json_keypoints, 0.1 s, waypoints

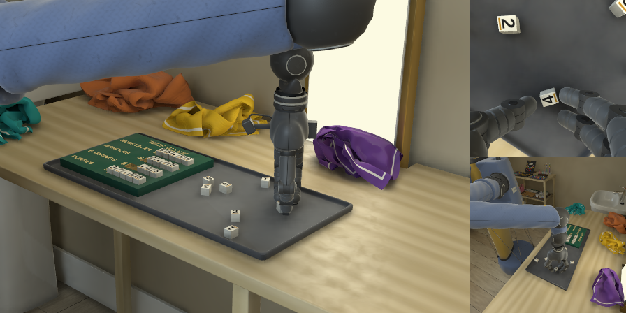R 544 -670 33, 0 -1 -100, 98 20 0, 26, tips 0 -25 176, 15 23 178, -15 23 178. Base. Camera -769 -947 629, 90 26 -36, 29 -96 2
{"arm": {"points": [543.9, -668.5, 153.2, 521.4, -674.5, 33.3, 566.5, -665.3, 33.2], "thumb": [0.0, -25.2, 176.3], "index": [15.2, 23.2, 178.1], "middle": [-15.2, 23.4, 178.3]}, "base": [0.0, 0.0, 0.000]}

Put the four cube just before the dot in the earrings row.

{"arm": {"points": [543.4, -669.2, 153.8, 526.4, -674.1, 33.8, 561.4, -667.0, 33.9], "thumb": [0.0, -21.2, 176.3], "index": [15.2, 18.2, 178.1], "middle": [-15.2, 17.4, 178.3]}, "base": [0.0, 0.2, 0.000]}
